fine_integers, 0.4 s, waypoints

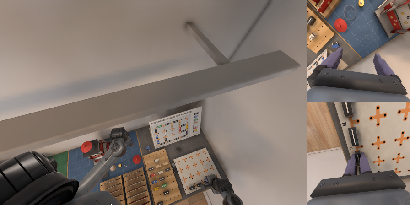R 340 -344 40, 0 0 -100, 64 77 0, 15. L 240 280 187, 0 0 -100, 0 100 0, 94. Base. Camera 216 35 1019, 42 26 -87, 54 -84 0
33983,-34361,4003,-10639,-29558,-67,1495,24000,27993,18706,14,-31396,53,9400,0,0,0

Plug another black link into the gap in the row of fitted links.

33983,-34361,3803,-10621,-29554,13,2995,24033,28108,18752,5,-31436,23,9400,-8,10,0
